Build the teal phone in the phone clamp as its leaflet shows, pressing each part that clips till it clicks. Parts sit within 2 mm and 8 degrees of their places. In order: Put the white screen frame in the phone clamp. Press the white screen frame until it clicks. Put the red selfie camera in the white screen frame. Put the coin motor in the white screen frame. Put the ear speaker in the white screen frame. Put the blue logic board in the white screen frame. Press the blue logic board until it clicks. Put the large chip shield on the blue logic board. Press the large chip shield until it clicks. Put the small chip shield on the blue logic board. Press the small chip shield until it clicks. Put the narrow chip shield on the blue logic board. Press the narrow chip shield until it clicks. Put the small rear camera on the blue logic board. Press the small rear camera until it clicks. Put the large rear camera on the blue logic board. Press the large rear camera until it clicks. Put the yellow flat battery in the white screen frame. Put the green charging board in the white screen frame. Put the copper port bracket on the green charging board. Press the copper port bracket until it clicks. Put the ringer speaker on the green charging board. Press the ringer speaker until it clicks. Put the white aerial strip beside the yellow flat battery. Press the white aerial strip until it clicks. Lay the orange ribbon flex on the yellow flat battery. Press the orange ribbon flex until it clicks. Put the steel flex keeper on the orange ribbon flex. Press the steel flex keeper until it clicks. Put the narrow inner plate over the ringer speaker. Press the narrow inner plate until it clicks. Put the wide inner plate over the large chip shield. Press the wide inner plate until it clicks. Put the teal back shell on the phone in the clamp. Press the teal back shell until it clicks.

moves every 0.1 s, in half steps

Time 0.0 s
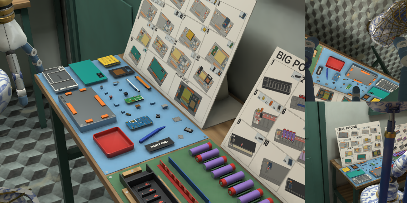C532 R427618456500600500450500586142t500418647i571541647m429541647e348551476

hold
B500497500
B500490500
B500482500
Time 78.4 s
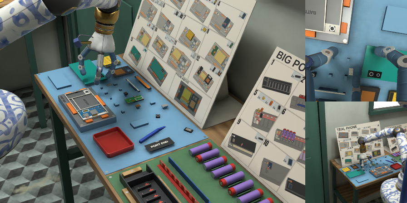C532 R457668556480597484483512598076t500454646i540523647m461523647e450579492

R502518500498500500500
R500518500
R500514500
R500510500
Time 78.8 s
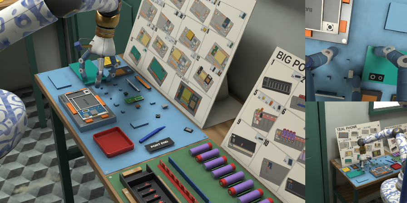C532 R457672556480597483483513598076t500454646i540523647m461523647e451581493

R500506498
R503502492
R505500486
R503500486m499500500
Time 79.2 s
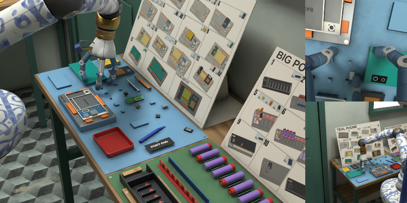C532 R458673554480597484483513598076t500454646i540523647m461523647e452581492

R501498492
R500496498
R500492502
R500482502
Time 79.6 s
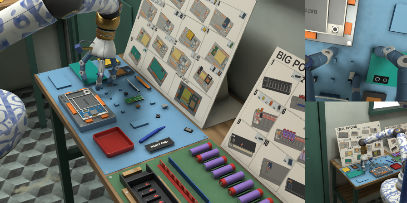C532 R458672554480597483483513598076t500454646i540523647m460523647e451581491

R500474500
R500482498
R500492500
hold
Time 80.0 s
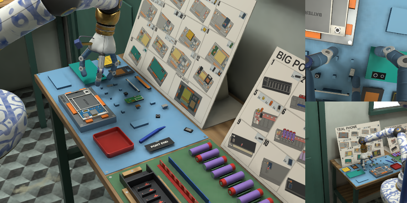C532 R458668554480597483483513598076t500454646i540523647m460523647e450579491

R500500500
hold
hold
R532498503501508474500
R566498505503514448500
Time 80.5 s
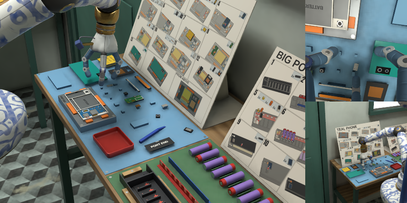C532 R463668554493599484489515598076t500454646i540523647m460523647e449577491

R572498505504516442500
R566498507505514446500e479470510
R540498504504508464500e492488503
R514498501
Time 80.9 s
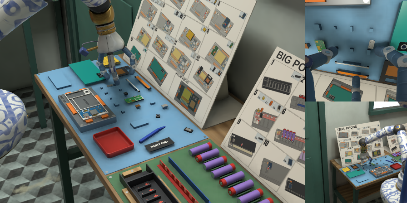C532 R475668555522597487501513599076t500454646i540523647m460523647e445571493

hold
R500500500
hold
hold
R500510500
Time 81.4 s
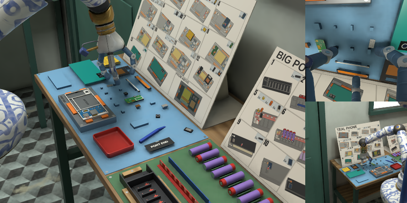C532 R475668555522597487501513599076t500454646i540523647m460523647e445571493

R500520498502502498500
R500520500
R498514500500500500500e510516497
R500510500e513518493
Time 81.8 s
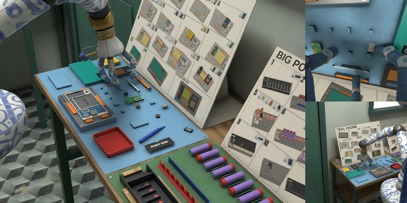C532 R475672555522597487502513599076t500454646i540523647m460523647e447573493

R502506498e511514491
R505502490e505506486
R506500482
R506500484
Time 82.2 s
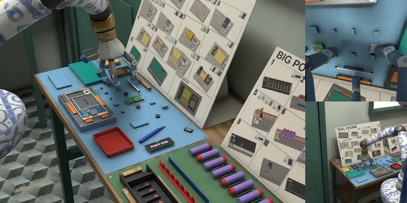C532 R476673553522597487502513599076t500454646i540524647m460523647e448575490

hold
Ri500499500
hold
hold
R503500492
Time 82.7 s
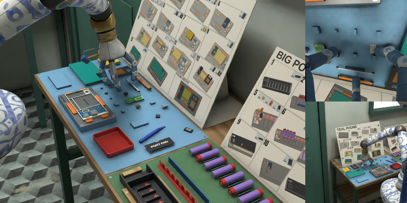C532 R476673552522597487502513599076t500454646i540523647m460523647e448575490

R505500486i499499500
R505500486
R505500492
R502496498
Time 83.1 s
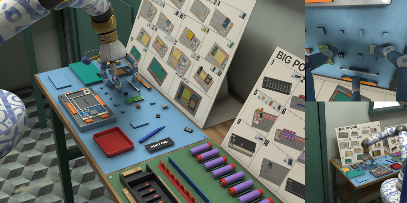C532 R478673550522597487502513599076t500454646i539523647m460523647e448574488

R500492500
R500480502
R500474500i501500500
R498482500
